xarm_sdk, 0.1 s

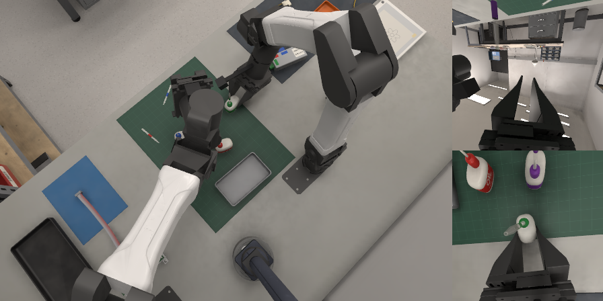R 335 -250 826, -3 40 -91, 100 9 1, 29. L 406 -147 964, 89 -38 -26, 43 89 17, 20. Camera 125 -22 1556, 16 -15 -97, -68 -73 0
right.set_servo_cartesian([334.8, -250.2, 826.1, 179.6, -23.9, 95.2])
right.set_gripper_position(331)
left.set_servo_cartesian([405.8, -147.0, 963.9, 146.9, 72.1, 122.3])
left.set_gripper_position(222)

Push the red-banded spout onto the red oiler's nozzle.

right.set_servo_cartesian([334.4, -249.8, 820.4, 179.6, -24.0, 95.2])
right.set_gripper_position(301)
left.set_servo_cartesian([421.6, -119.5, 920.8, 171.5, 61.0, 151.9])
